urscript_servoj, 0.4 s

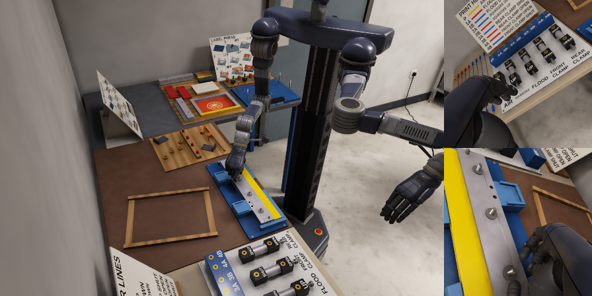R joints -10 -1 -13 97 -2 -59 2, 434 -46 51, 0 0 -100, 93 36 0, 18, tips 17 24 106, 17 70 108, 6 43 74, -10 40 66, -22 39 60. L joints 26 87 90 72 -54 -107 -115, 401 560 273, 0 0 -100, -92 38 0, 96, tips 15 12 123, 21 -106 124, 4 -106 125, -13 -107 122, -28 -104 102. Torso joints 734. Base. Camera 1257 632 1014, -58 -55 -60, -68 73 -1
servoj([-0.1744, -0.0097, -0.2305, 1.6954, -0.0269, -1.0369, 0.0429]) # right
rq_move(208) # right
set_thumb([0.017, 0.024, 0.106]) # right
set_index([0.017, 0.070, 0.108]) # right
set_middle([0.006, 0.043, 0.074]) # right
set_ring([-0.010, 0.040, 0.066]) # right
set_little([-0.022, 0.039, 0.060]) # right
servoj([0.4483, 1.5134, 1.5725, 1.2518, -0.9437, -1.8618, -2.0139]) # left
rq_move(0) # left
set_thumb([0.015, 0.012, 0.123]) # left
set_index([0.021, -0.106, 0.124]) # left
set_middle([0.004, -0.106, 0.125]) # left
set_ring([-0.013, -0.107, 0.122]) # left
set_little([-0.028, -0.104, 0.102]) # left
set_torso([0.734])
set_base([0.000, 0.000, 0.0000])

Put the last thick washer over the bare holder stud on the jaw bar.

servoj([-0.0526, -0.0271, -0.1067, 1.8283, 0.1347, -1.1678, -0.2208]) # right
set_little([-0.021, 0.039, 0.060]) # right
servoj([0.4474, 1.5136, 1.5723, 1.2529, -0.9438, -1.8619, -2.0140]) # left
set_base([0.000, 0.000, 0.0001])
